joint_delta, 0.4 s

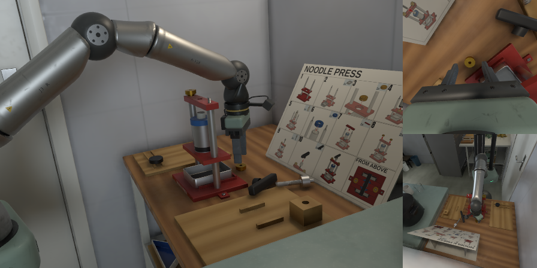R joints 12 50 -4 67 3 63 43, 671 -166 47, 0 0 -100, -86 -50 0, 56. Torso joints 377. Base. Camera 10 -795 395, 61 73 -29, 74 -66 -10

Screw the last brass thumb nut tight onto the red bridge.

R499522500511502467500500 B500500500
